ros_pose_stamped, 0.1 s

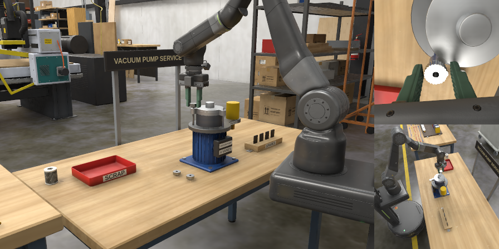R 568 -129 253, 0 0 -100, -100 4 0, 37. Base. Camera -97 1036 514, 50 -83 -25, -86 -51 0
pose: {position: {x: 0.5684, y: -0.1288, z: 0.2528}, orientation: {x: -0.694, y: 0.720, z: -0.002, w: 0.000}}
gripper: {position: 0.0367}
base: {forward: 0.0000, left: 0.0000, turn_left: 0.000}

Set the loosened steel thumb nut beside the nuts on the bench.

pose: {position: {x: 0.5683, y: -0.1287, z: 0.2527}, orientation: {x: -0.506, y: 0.863, z: -0.001, w: -0.001}}
base: {forward: -0.0001, left: -0.0002, turn_left: 0.000}
